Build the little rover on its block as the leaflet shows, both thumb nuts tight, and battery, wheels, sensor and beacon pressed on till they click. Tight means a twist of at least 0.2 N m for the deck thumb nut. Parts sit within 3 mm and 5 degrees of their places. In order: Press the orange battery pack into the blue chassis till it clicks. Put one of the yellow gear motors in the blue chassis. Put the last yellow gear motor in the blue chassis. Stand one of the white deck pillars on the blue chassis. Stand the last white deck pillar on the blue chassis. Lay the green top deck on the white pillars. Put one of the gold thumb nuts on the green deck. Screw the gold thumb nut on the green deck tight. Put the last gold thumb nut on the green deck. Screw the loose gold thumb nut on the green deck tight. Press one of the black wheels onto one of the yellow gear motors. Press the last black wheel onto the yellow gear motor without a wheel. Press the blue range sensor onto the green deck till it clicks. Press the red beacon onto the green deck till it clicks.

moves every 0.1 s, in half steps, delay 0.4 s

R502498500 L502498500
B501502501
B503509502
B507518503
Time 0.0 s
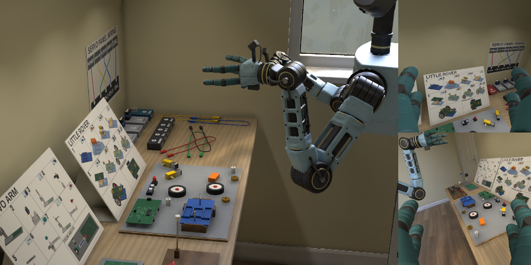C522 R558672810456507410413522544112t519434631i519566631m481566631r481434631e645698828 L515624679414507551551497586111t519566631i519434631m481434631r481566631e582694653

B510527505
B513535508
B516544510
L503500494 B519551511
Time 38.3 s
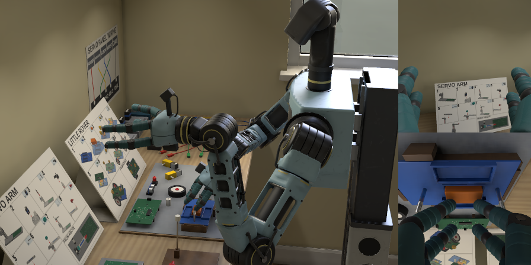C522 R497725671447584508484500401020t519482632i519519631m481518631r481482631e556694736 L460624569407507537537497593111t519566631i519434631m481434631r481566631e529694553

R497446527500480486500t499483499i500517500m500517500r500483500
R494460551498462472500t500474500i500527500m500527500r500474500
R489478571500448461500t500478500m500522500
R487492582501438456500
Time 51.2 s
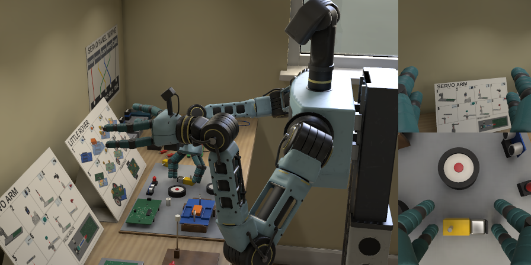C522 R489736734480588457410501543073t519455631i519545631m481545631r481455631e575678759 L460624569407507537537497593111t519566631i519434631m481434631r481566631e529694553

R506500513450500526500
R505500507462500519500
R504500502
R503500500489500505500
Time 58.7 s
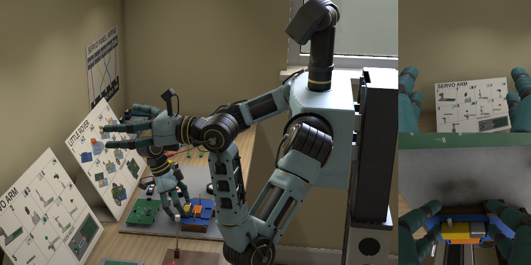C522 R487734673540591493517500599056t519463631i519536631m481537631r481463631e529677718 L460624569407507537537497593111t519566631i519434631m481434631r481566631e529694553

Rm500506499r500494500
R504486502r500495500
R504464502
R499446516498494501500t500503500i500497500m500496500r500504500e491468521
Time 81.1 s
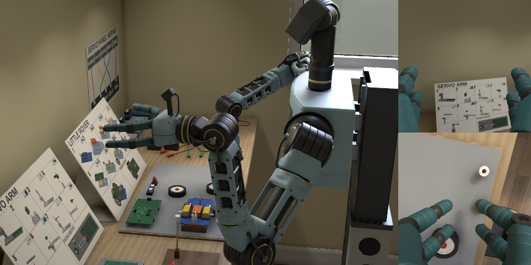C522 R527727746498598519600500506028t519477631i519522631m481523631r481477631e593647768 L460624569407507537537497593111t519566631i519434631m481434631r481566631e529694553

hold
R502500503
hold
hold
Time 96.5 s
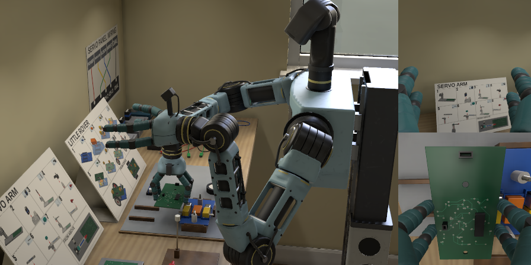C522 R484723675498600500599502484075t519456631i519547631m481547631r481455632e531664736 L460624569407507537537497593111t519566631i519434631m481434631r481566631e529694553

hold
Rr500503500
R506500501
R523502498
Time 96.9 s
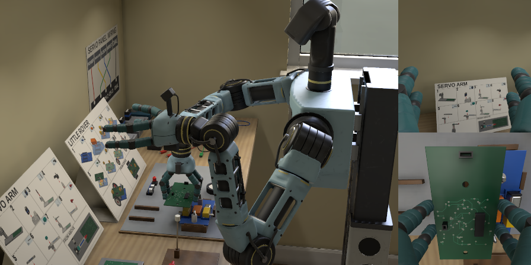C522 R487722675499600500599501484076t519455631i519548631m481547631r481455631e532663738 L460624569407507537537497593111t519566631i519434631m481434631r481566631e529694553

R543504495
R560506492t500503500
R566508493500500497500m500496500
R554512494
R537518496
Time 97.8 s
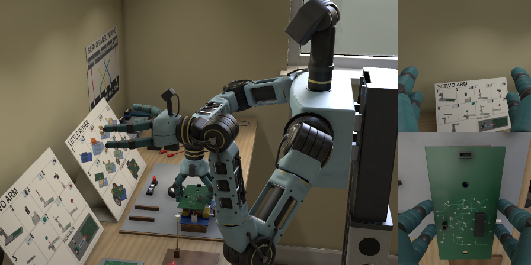C522 R499724674500600500599500484076t519455631i519547631m481547631r481454631e535665741 L460624569407507537537497593111t519566631i519434631m481434631r481566631e529694553

R503516500
Rt500504500i500494500m500494500r500505500
Rt500507500i500490500m500490500r500509500
Rt500508500i500489500m500489500r500510500
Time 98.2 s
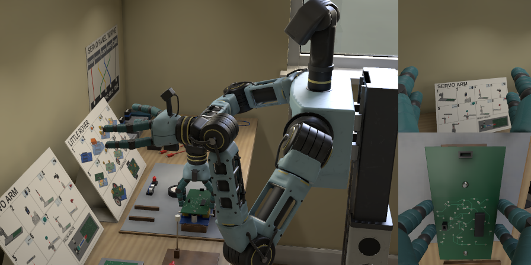C522 R500728674501600500599499484077t519455631i519548631m481548631r481454631e536666741 L460624569407507537537497593111t519566631i519434631m481434631r481566631e529694553

Rt500507500i500491500m500491500r500509500
Rt500505500i500494500m500494500r500506500
Rt500503500i500497500m500497500r500503500
Rt500500501i500499500m500499500r500500501
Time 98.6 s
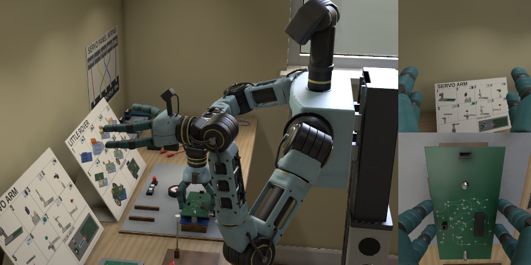C522 R500729673501600500599499484075t519455631i519547631m481546631r481455631e536667741 L460624569407507537537497593111t519566631i519434631m481434631r481566631e529694553

Rt500498500i500502500m500502500r500498500
Rt500496500i500504500m500504500r500496500
Rt500491499i500508500m500508500r500492499
Rt500492500r500493500
Rt500495500i500503500m500504500
Rt500499500m500501500r500498500
R501488502
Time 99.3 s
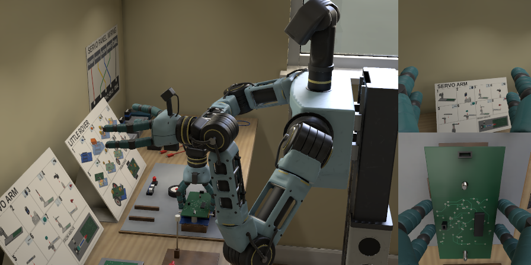C522 R500729673501600500599499484081t519452631i519550631m481549631r481452631e536667741 L460624569407507537537497593111t519566631i519434631m481434631r481566631e529694553

R504468502
R516452516495504503500t500512500i500489500m500489500r500511500
R536446538488512504500t500513500r500512500
R558448565479520505500t500512500i500489500m500489500r500512500
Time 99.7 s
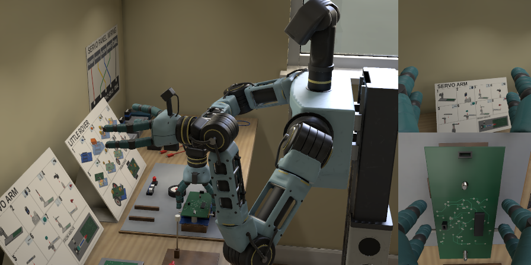C522 R500729673501600500599499484092t519445631i519554631m481554631r481446631e536667741 L460624569407507537537497593111t519566631i519434631m481434631r481566631e529694553

R574450585475526506500t500512500i500489500m500489500r500511500
R585464597470528506500t500512500i500489500m500489500r500511500
R588486602470530509500t500512500i500489500m500489500r500512500
R581522587473526507500t500505500i500489500m500489500r500511500
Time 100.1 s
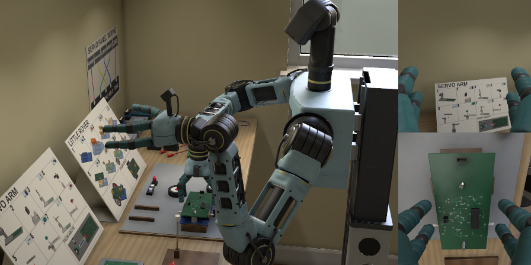C522 R502723675499600498598500482077t519454631i519547632m481548631r481452631e538665744 L460624569407507537537497593111t519566631i519434631m481434631r481566631e529694553

R560558565480520507500t500504500i500495500m500495500r500505500
R538576540490512502500i500495500m500495500r500504500
R519574521t500507499i500491498m500492498r500509498
R509552509t500501500i500498499m500498499r500502499
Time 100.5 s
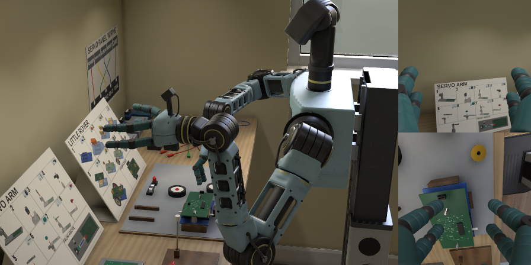C522 R513717689493598483594501467051t519468631i519536632m481536631r481465631e561660762 L460624569407507537537497593111t519566631i519434631m481434631r481566631e529694553

R505528504m500499500
Rr500498501
hold
R502500499
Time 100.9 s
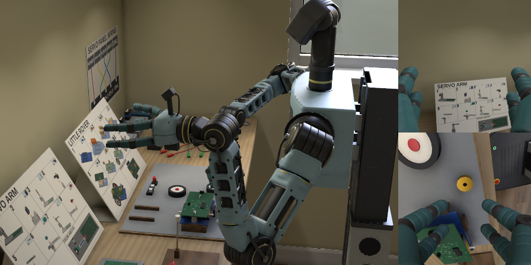C522 R521728698489596475591500459036t519474631i519526631m481527631r481474631e577658767 L460624569407507537537497593111t519566631i519434631m481434631r481566631e529694553

R502500499
R502500499500502500500
R500504500498512501500
R500510500498524501500
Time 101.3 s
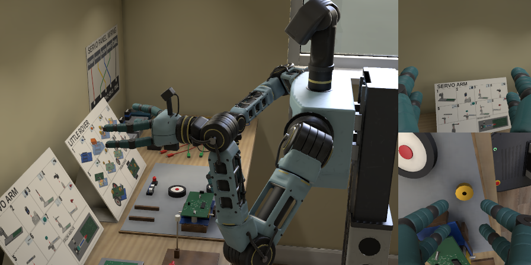C522 R521730698489596475591500459039t519473631i519528631m481528631r481473631e577658767 L460624569407507537537497593111t519566631i519434631m481434631r481566631e529694553

R497518500498534501500
R497526500500538500500
R497532500500532500500
R498536501501524502500
R500528500
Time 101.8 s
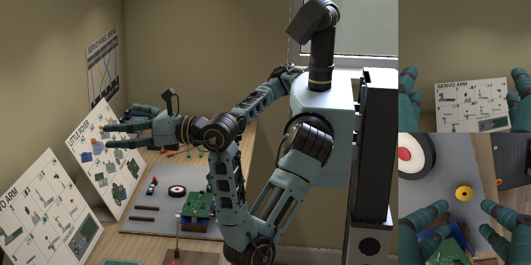C522 R521731698487596475588500452039t519472631i519528631m481528631r481473631e578659767 L460624569407507537537497593111t519566631i519434631m481434631r481566631e529694553

R501516502
hold
Rt500506500i500495501m500494500r500506500
Rt500510500i500489501m500489500
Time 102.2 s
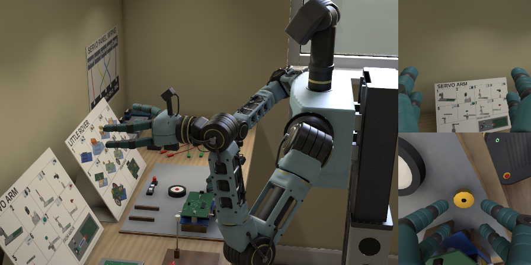C522 R520736698483596478579499438039t519472631i519528631m481528631r481473631e577661766 L460624569407507537537497593111t519566631i519434631m481434631r481566631e529694553

Rt500510500m500495500r500506500
Rt500505500i500494500m500495500r500506500
R500502500500500500500i500497499r500502500
Rt500510496i500482493m500483494r500516494
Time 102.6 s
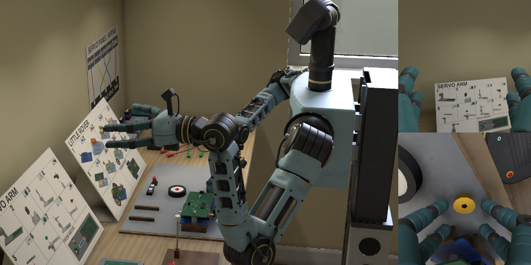C522 R520738698482596479577500436038t518473631i519527631m481527631r481474631e577661766 L460624569407507537537497593111t519566631i519434631m481434631r481566631e529694553

Rt500516493i500473488m500475489r500524489
hold
Rt500512496i500480492m500491496r500509496
Rt500506498i500488496m500501501r500498501
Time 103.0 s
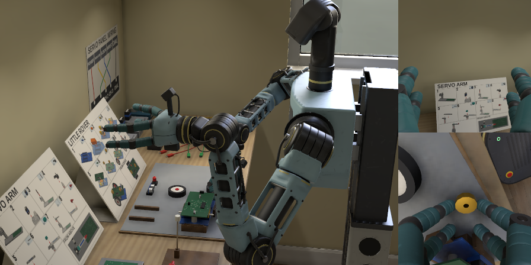C522 R520738698482596478577500436024t518482631i519522632m481519631r481481631e577662766 L460624569407507537537497593111t519566631i519434631m481434631r481566631e529694553

Rt500504500i500492498m500505503r500495503
R503486500t500503499i500493498m500505502r500495502
R503464500i500493499m500505502r500496502
R498438497t500503499i500494499r500496501
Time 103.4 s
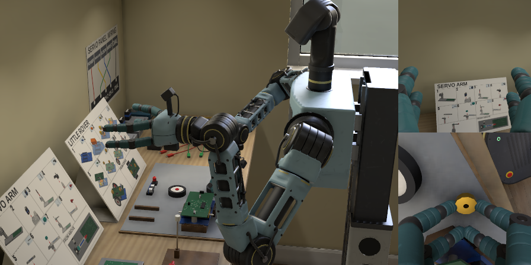C522 R520738698482596478577500436019t518484630i519519631m481505626r481494626e577662766 L460624569407507537537497593111t519566631i519434631m481434631r481566631e529694553

R490422492500504500500m500503501
R471420476500510500500t500504499i500493498m500501500r500499500e466488497
R443428457500520500500t500505499i500491498m500499500r500502500e427506483
R417438438500528500500t500507498i500490497m500496499r500504499
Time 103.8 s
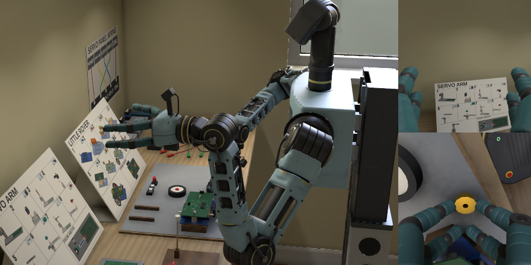C522 R520736698482596478577500436021t518483631i519520631m481510629r481489629e577661766 L460624569407507537537497593111t519566631i519434631m481434631r481566631e529694553

R402448427500532500500t500504499i500494498m500500501r500499500
R406456429500532500500t500503499
R425466442500526500500m500503501r500497501
R454476462501518502500
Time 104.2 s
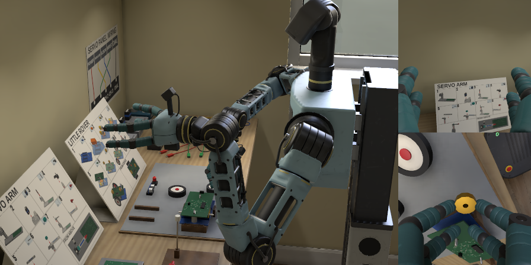C522 R516724695481596479574500433021t518483631i519520631m481512629r481487629e573659766 L460624569407507537537497593111t519566631i519434631m481434631r481566631e529694553

R477486482t500504499
R493494493
hold
hold
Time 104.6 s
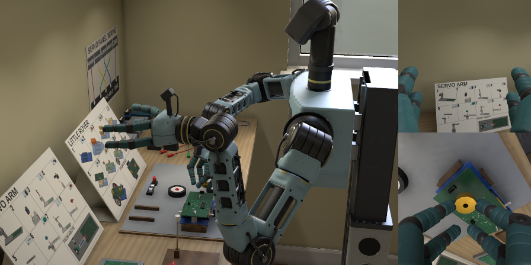C522 R500716684479596483560499420021t518482631i519520631m481512630r481487629e553664756 L460624569407507537537497593111t519566631i519434631m481434631r481566631e529694553

hold
R503518500
R501534502
R501540502
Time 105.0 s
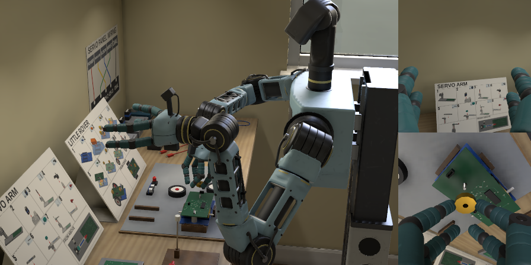C522 R498715682477596484558500419021t518482631i519520631m481513630r481486630e551664755 L460624569407507537537497593111t519566631i519434631m481434631r481566631e530694553

R501536502
R501530502498500501500
R503526500
R503518500
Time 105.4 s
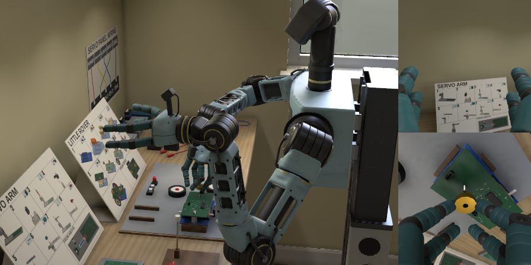C522 R498719682478596484558500419021t518482631i519520631m481513630r481486630e552665755 L460624569407507537537497593111t519566631i519434631m481434631r481566631e530694553

hold
hold
hold
Rt500502500i500497500
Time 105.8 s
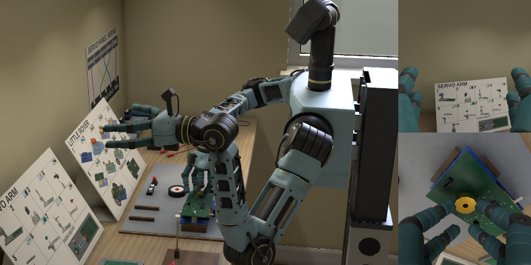C522 R498723682477596484558500419021t518482631i519520631m481513630r481486630e552667755 L460624569407507537537497593111t519566631i519434631m481434631r481566631e529694553

Rt500501500i500501500
Rt500498500i500502500m500502500r500498500
Rt500496500i500504500m500505500r500495500
Rt500492500i500508500m500511501r500491501
Ri500506500m500511501r500491501
Ri500502500r500493501
Rr500495501
hold
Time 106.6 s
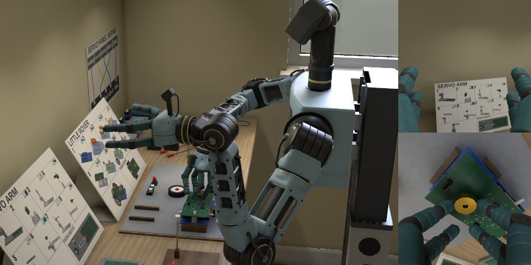C522 R498724682477596484558500419025t518480631i519522631m481514630r481485630e552667755 L460624569407507537537497593111t519566631i519434631m481434631r481566631e529694553

Rm500502500
R503490500
R503476500
R503470500
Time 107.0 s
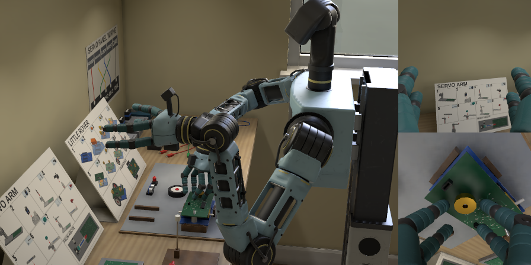C522 R498724682477596484558500419036t518474631i519526631m481525631r481475631e552667755 L460624569407507537537497593111t519566631i519434631m481434631r481566631e529694553

R500476500
hold
hold
hold
R506498498504472495500t500505500i500494500m500495500r500505500
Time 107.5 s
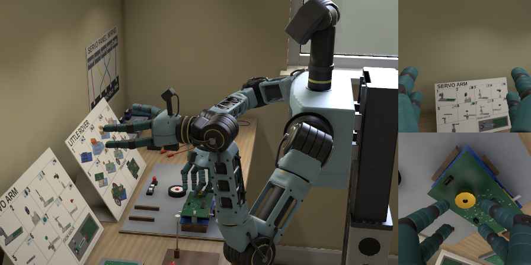C522 R498721682477596484558500419036t518474631i519526631m481526631r481475631e552666755 L460624569407507537537497593111t519566631i519434631m481434631r481566631e529694553

R511496495509442491500
R511496492512420489500t500505500i500494500r500506500
R510496490513412491500t500505500i500494500m500495500r500506500
R513500491513410491500t500505500i500494500m500495500r500505500
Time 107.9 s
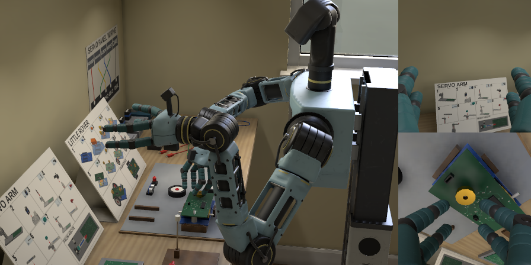C522 R498720682477596484558500419036t518474631i519526631m481526631r481475631e552666755 L460624569407507537537497593111t519566631i519434631m481434631r481566631e529694553

R513500494514408492500t500505500i500494500r500506500
R514500495517408496500t500505500i500494500m500495500r500506500
R514500495516408499500t500505500i500494500m500495500r500506500e469486480
R515500497512410499500t500505500r500505500e476484487
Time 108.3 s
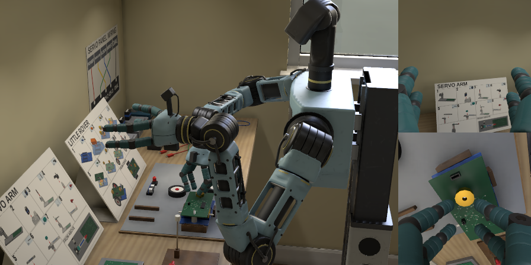C522 R500720681491598483590500456020t518481631i519518631m481519631r481482631e548664753 L460624569407507537537497593111t519566631i519434631m481434631r481566631e529694553

R516500501506410501500t500504500m500495500
R515500504503410500500t500502499i500496499m500498499r500503499
R515500507500410500500t500507497i500489495m500490496r500511495
R515504507500410500500t500501500i500500499m500498500r500500499
